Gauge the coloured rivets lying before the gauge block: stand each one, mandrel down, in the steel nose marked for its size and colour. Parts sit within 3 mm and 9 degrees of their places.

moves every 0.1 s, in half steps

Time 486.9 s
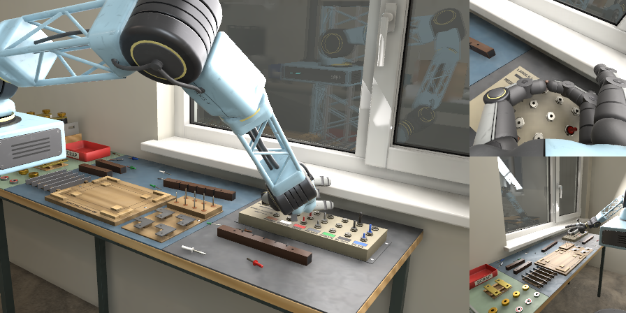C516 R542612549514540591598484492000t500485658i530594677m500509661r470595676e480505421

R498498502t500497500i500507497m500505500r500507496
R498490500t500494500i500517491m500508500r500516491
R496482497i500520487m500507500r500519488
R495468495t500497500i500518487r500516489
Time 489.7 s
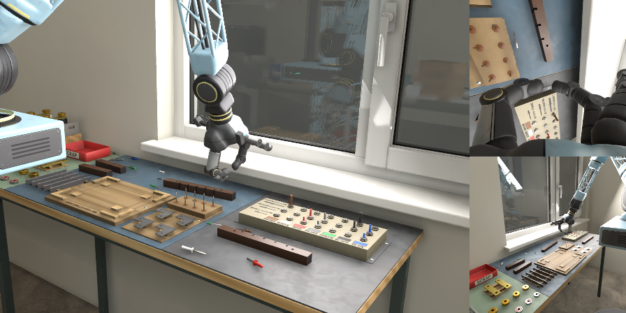C516 R500601568517591537564461566014t500480658i530624657m500517661r470625657e461436493

R469500515485486493500
R471500515485486495500
R471500513485488495500
R471500517485486493500
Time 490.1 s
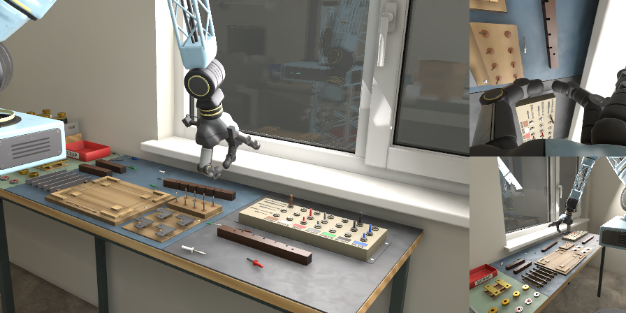C516 R495601571517594530556466575014t500480658i530624657m500517661r470625657e453431510

R469500517485486493500
R471502513487488496500
R471502517487488496500
R471502515487488496500e445494578
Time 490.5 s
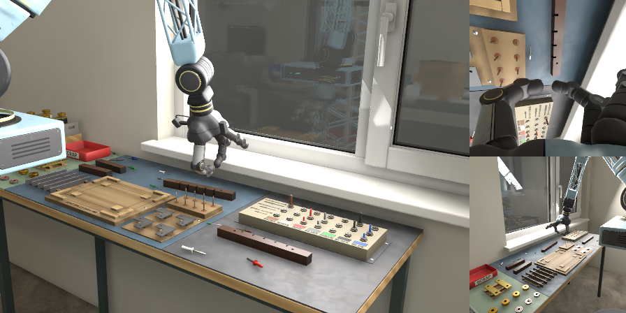C516 R489601574518596523548471583014t500480658i530624657m500517661r470625657e443429525

R471500515485486495500e442494577
R471500515485486495500e440498575
R471502515487486496500e436500574
R471502513487488496500e434502572
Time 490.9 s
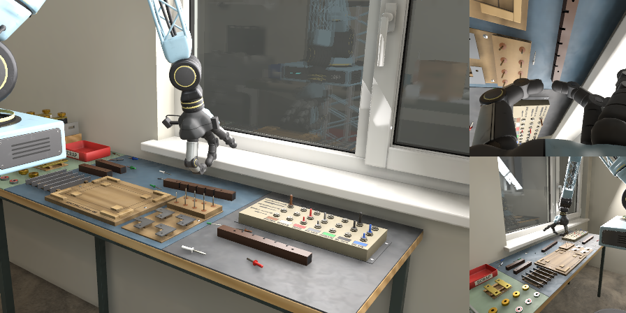C516 R483601577519597516538477589014t500480658i530624657m500517661r470625657e432428539

R471502515486488498500
R471502515484486497500
R473502517484486497500
R471502517487486496500
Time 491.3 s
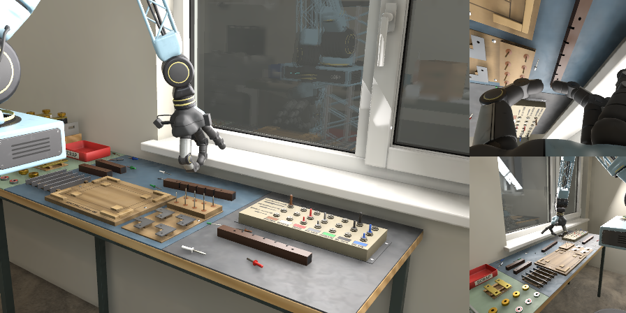C516 R478601579520598509530485594014t500480658i530624657m500517661r470625657e419430552

R471502515487486496500
R469502513486486498500
R468502519484484497500
R464504520482482499500
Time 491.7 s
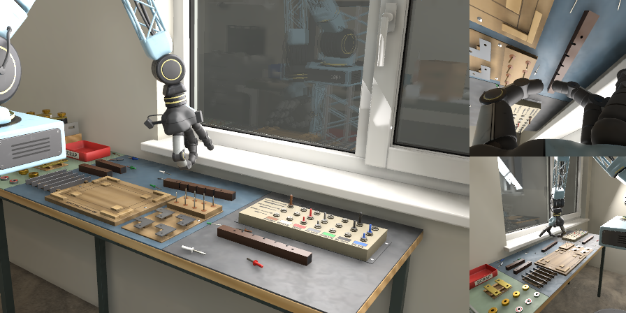C516 R471602583522598501518495598014t500480658i530624657m500517661r470625657e406432562

R462506522480482498500
R461506524480482498500e417530556
R461504526478480498500e418532552
R457508527474478499500
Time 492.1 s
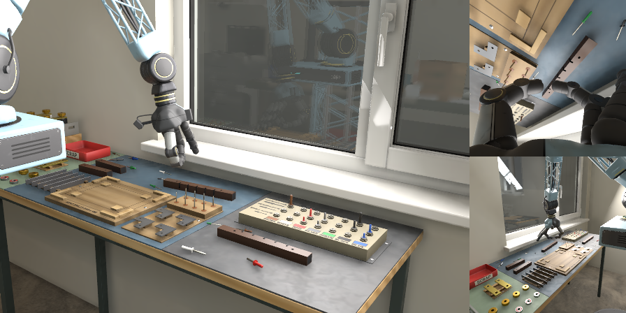C516 R463603588523597490505509599014t500480658i530624657m500517661r470625657e389438573

R452512530469476501500
R459514527471480501500
R474512520477486502500e433554547
R490508510485492503500e460540531
